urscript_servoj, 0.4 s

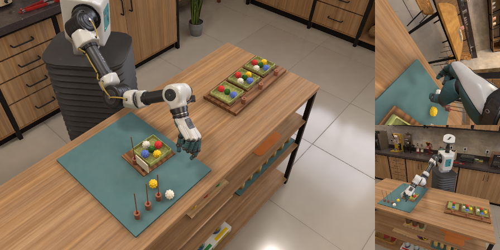R joints 44 38 73 0 -84 7, 528 -625 100, -23 -35 -91, 84 -54 -1, 27, tips 15 17 125, 15 76 125, 6 43 74, -10 40 66, -21 39 60. Torso joints 256. Base. Camera 621 -1469 1095, -7 70 -71, 100 10 0
servoj([0.7714, 0.6718, 1.2819, 0.0008, -1.4723, 0.1296])
rq_move(183)
set_thumb([0.015, 0.017, 0.125])
set_index([0.015, 0.076, 0.125])
set_middle([0.006, 0.043, 0.074])
set_ring([-0.010, 0.040, 0.066])
set_little([-0.021, 0.039, 0.060])
set_torso([0.256])
set_base([0.000, 0.000, 0.0000])

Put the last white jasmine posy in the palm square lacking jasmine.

servoj([0.7272, 0.8653, 1.1037, 0.2578, -1.2167, -0.0205])
set_ring([-0.010, 0.040, 0.065])
set_little([-0.021, 0.039, 0.059])
set_base([0.000, 0.000, -0.0001])
